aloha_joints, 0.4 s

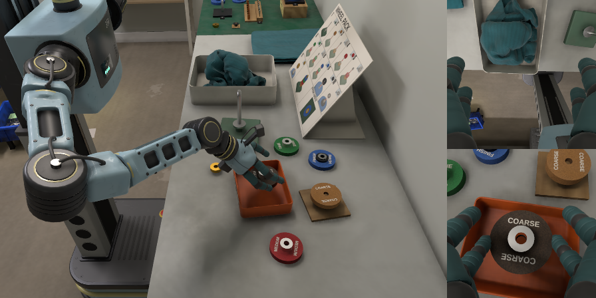R joints 69 74 -86 121 -137 44 -40, 537 -245 81, 68 19 -71, 28 -96 1, 83, tips 19 -49 131, 19 50 131, -19 41 133, -19 -42 133. L joints 147 33 -127 75 -47 103 -59, 479 231 397, 0 0 -100, 0 -100 0, 112, tips 19 66 131, 19 -66 131, -19 -66 131, -19 66 131. Torso joints 649. Base. Camera 456 -877 716, -3 75 -66, 100 1 -3
[2.569, 0.574, -2.216, 1.307, -0.812, 1.794, -1.025, 1.00, 0.019, 0.066, 0.131, 0.019, -0.066, 0.131, -0.019, -0.066, 0.131, -0.019, 0.066, 0.131, 1.203, 1.289, -1.505, 2.118, -2.397, 0.772, -0.705, 0.74, 0.019, -0.049, 0.131, 0.019, 0.050, 0.131, -0.019, 0.041, 0.133, -0.019, -0.042, 0.133, 0.649, 0.000, 0.000, 0.000]

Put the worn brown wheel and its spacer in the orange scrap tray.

[2.569, 0.578, -2.218, 1.315, -0.814, 1.789, -1.022, 1.00, 0.019, 0.066, 0.131, 0.019, -0.066, 0.131, -0.019, -0.066, 0.131, -0.019, 0.066, 0.131, 1.152, 1.248, -1.572, 2.053, -2.523, 0.690, -0.633, 0.74, 0.019, -0.049, 0.131, 0.019, 0.050, 0.131, -0.019, 0.028, 0.133, -0.019, -0.029, 0.133, 0.652, 0.000, 0.000, 0.000]
